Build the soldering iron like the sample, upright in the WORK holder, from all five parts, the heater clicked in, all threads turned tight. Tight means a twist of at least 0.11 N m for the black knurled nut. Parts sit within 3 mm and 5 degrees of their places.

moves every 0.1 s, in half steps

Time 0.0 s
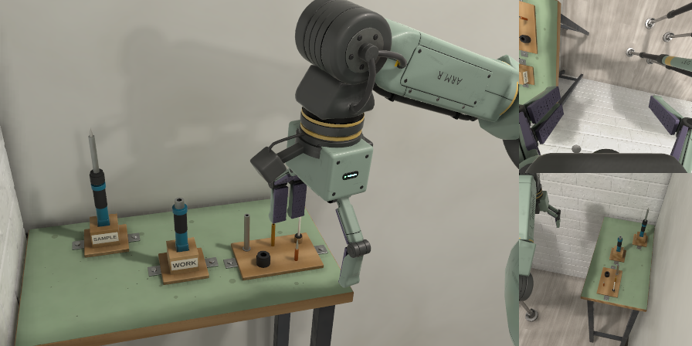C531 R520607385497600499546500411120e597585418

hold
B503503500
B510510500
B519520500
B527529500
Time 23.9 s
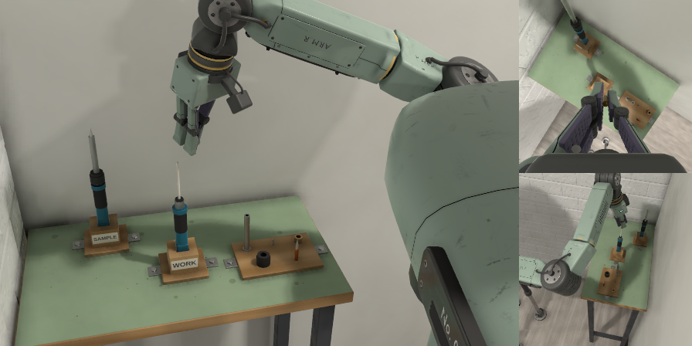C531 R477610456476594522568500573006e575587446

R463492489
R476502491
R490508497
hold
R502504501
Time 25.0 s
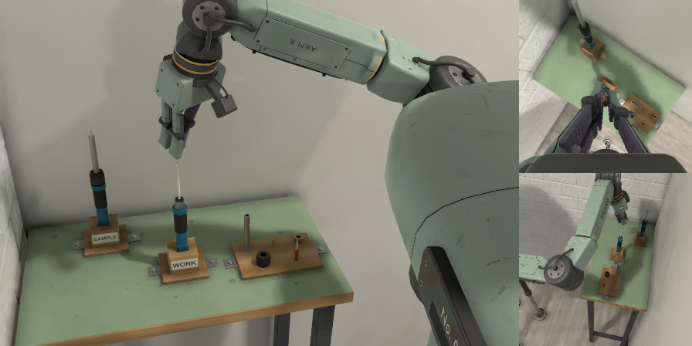C531 R471611455475594522568500574006e571586446

R500516500
R500516500
R500512500
hold
hold
hold
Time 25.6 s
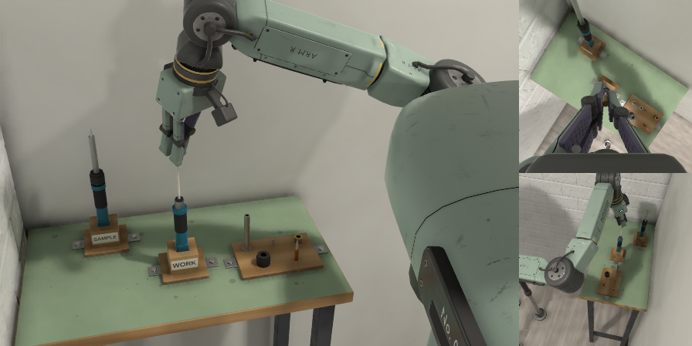C531 R471613455475594522568500574006e571588446

R500516500
R500534500
R499548502e503530510
R499552502
R500548500
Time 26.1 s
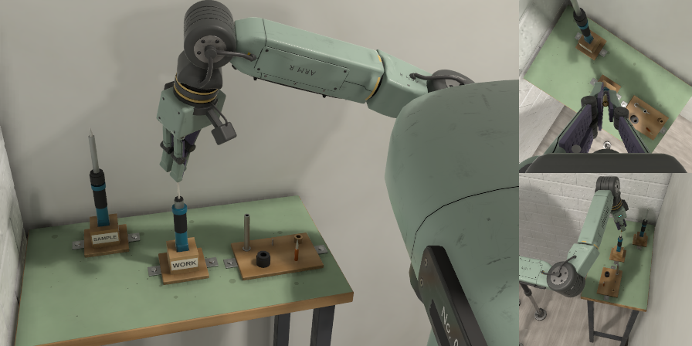C531 R471622455475594522568500574006e572593448

R500542500
R500532500
R500522500
R500510500
R500504500
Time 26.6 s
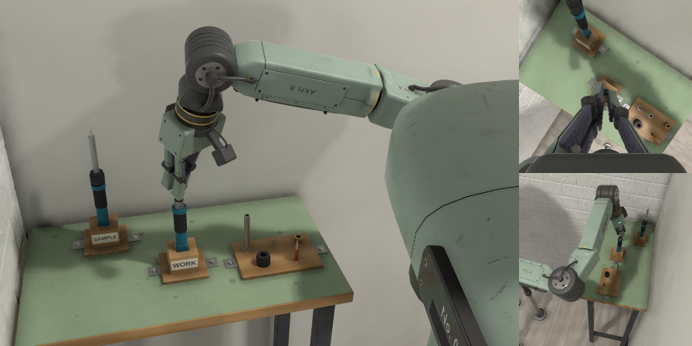C531 R471630455475594522568500574006e573597449

hold
hold
R500502500500500500518
hold
hold
hold
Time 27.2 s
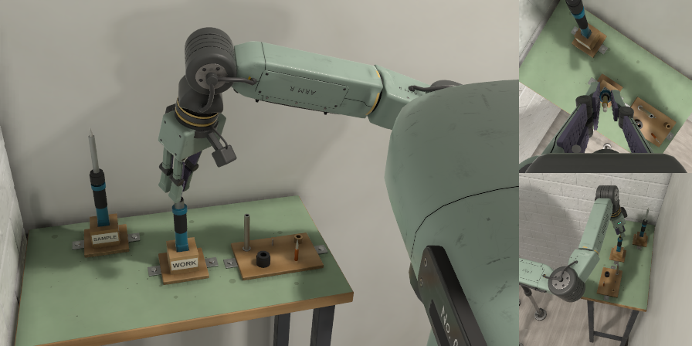C531 R471630455475594522568500574016e573597449

hold
hold
R509496492
R527494475
R550494466500502500500
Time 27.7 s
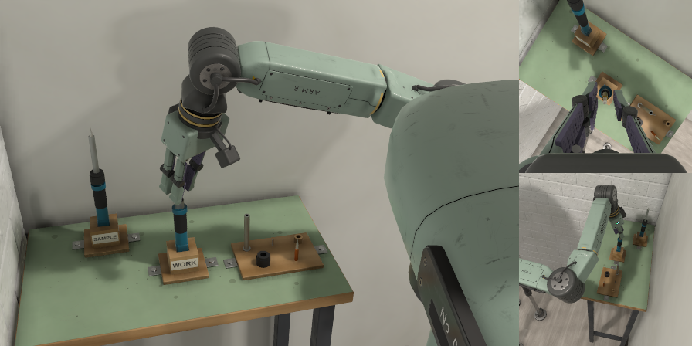C531 R474629452475594522568500574024e575596449

R568500465498506499500
R583514479498512499500
R596530494498518499500
R604542510497522498500e594528487
R602546519497522498500e589536484
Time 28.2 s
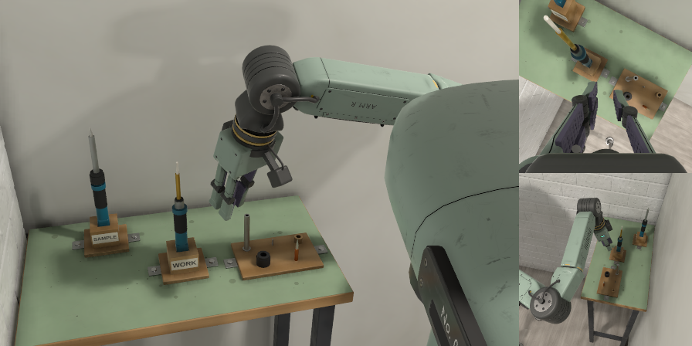C531 R496634449478594525576501565024e596599447

R597550523498522496500e587536480
R593550525500522497500e584536474
R584550523498520499500e576534471
R572548521498518499500
R550542517498512499500
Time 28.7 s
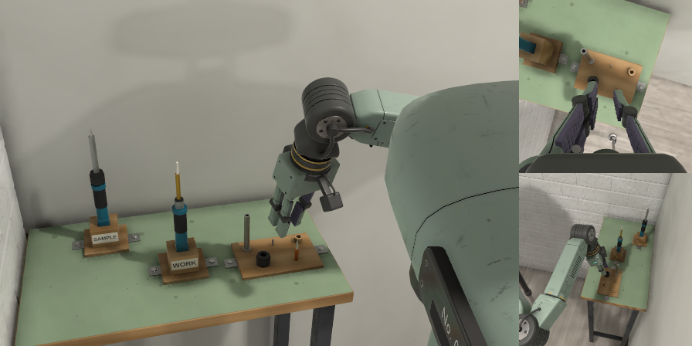C531 R519647455483595527587501550024e617609440

R533538513
R517528508501502498500
R506514502501502498500
hold
R500500500
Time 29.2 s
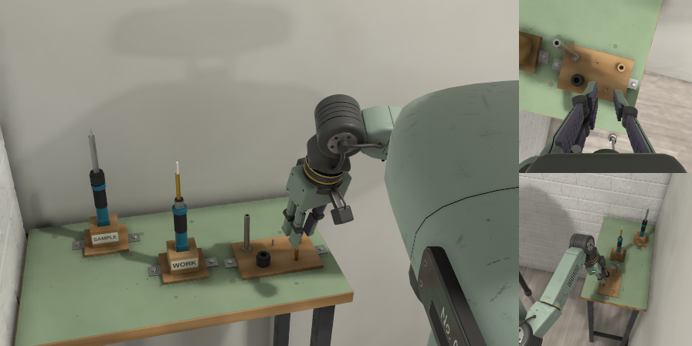C531 R523653456485595528588500547024e621612438

hold
R499510504
R495526509
R494538513
R493544512
